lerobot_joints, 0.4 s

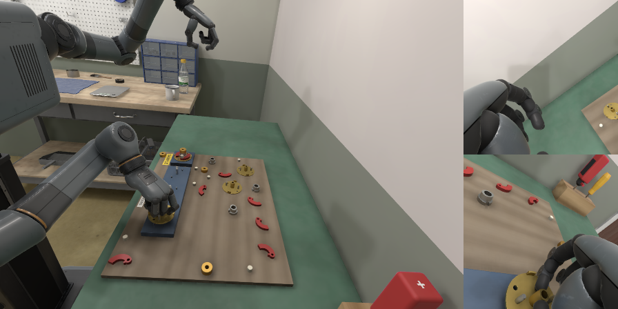R joints 25 30 -70 119 -6 -111 105, 430 -66 53, 5 -5 -100, 83 -56 7, 3, tips 17 32 107, 25 56 109, 6 45 63, -13 42 57. L joints 23 72 15 125 73 -101 35, 498 357 418, 0 0 -100, -100 0 0, 14, tips 17 -25 107, 26 -67 109, 6 -44 75, -13 -41 67. Torso joints 743. Base. Camera 558 -513 512, 8 86 -51, 99 -4 10
{"right_j1.pos": 24.9, "right_j2.pos": 30.4, "right_j3.pos": -70.0, "right_j4.pos": 118.6, "right_j5.pos": -5.9, "right_j6.pos": -111.0, "right_j7.pos": 105.4, "right_grip.pos": 3, "right_thumb_x.pos": 17.2, "right_thumb_y.pos": 31.8, "right_thumb_z.pos": 107.1, "right_index_x.pos": 24.8, "right_index_y.pos": 56.5, "right_index_z.pos": 108.6, "right_middle_x.pos": 5.6, "right_middle_y.pos": 45.2, "right_middle_z.pos": 63.1, "right_ring_x.pos": -13.5, "right_ring_y.pos": 42.0, "right_ring_z.pos": 56.9, "left_j1.pos": 23.2, "left_j2.pos": 72.1, "left_j3.pos": 15.1, "left_j4.pos": 125.3, "left_j5.pos": 73.0, "left_j6.pos": -101.2, "left_j7.pos": 35.1, "left_grip.pos": 14, "left_thumb_x.pos": 17.3, "left_thumb_y.pos": -25.1, "left_thumb_z.pos": 107.5, "left_index_x.pos": 25.8, "left_index_y.pos": -67.2, "left_index_z.pos": 108.7, "left_middle_x.pos": 5.6, "left_middle_y.pos": -43.6, "left_middle_z.pos": 75.3, "left_ring_x.pos": -13.1, "left_ring_y.pos": -40.7, "left_ring_z.pos": 67.2, "t1.pos": 743.4, "forward.pos": 0.0, "left.pos": 0.0, "turn_left.pos": 0.0}

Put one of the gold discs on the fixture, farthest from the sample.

{"right_j1.pos": 24.4, "right_j2.pos": 30.4, "right_j3.pos": -70.6, "right_j4.pos": 117.5, "right_j5.pos": -6.9, "right_j6.pos": -109.6, "right_j7.pos": 106.2, "right_grip.pos": 0, "right_thumb_x.pos": 18.2, "right_thumb_y.pos": 35.9, "right_thumb_z.pos": 105.2, "right_index_x.pos": 24.8, "right_index_y.pos": 52.5, "right_index_z.pos": 106.5, "right_middle_x.pos": 5.6, "right_middle_y.pos": 45.2, "right_middle_z.pos": 63.0, "right_ring_x.pos": -13.3, "right_ring_y.pos": 41.3, "right_ring_z.pos": 57.6, "left_j1.pos": 23.2, "left_j2.pos": 72.1, "left_j3.pos": 15.1, "left_j4.pos": 125.3, "left_j5.pos": 73.0, "left_j6.pos": -101.2, "left_j7.pos": 35.1, "left_grip.pos": 15, "left_thumb_x.pos": 17.3, "left_thumb_y.pos": -25.4, "left_thumb_z.pos": 107.5, "left_index_x.pos": 25.8, "left_index_y.pos": -67.6, "left_index_z.pos": 108.6, "left_middle_x.pos": 5.6, "left_middle_y.pos": -43.7, "left_middle_z.pos": 75.4, "left_ring_x.pos": -13.2, "left_ring_y.pos": -40.7, "left_ring_z.pos": 67.3, "t1.pos": 743.4, "forward.pos": 0.0, "left.pos": 0.0, "turn_left.pos": 0.0}
